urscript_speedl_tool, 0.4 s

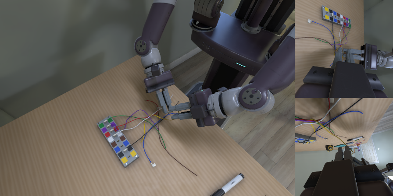R 61 517 291, 32 58 -75, 93 -5 36, 9. L 81 482 258, -73 65 20, -31 -58 75, 15. Camera 1423, -1 84 55, 100 1 0

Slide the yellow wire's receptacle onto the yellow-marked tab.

speedl(in_tool([-0.001, -0.001, -0.001, 0.00, 0.00, 0.00]), a=5) # right
rq_move(234) # right
speedl(in_tool([-0.005, -0.003, 0.017, 0.00, 0.00, 0.00]), a=5) # left
rq_move(194) # left
